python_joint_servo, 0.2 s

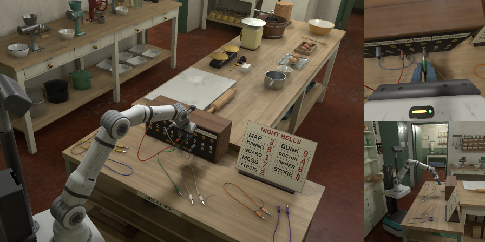R joints -7 32 77 10 43 -19, 765 115 182, 46 18 -87, 35 -94 -1, 13. Torso joints 390. Base. Camera -282 -1109 1297, 53 65 -54, 80 -60 6
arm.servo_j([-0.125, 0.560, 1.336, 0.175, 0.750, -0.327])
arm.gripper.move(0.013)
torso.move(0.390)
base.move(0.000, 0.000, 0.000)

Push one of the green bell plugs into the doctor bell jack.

arm.servo_j([-0.128, 0.597, 1.330, 0.181, 0.717, -0.333])
arm.gripper.move(0.000)
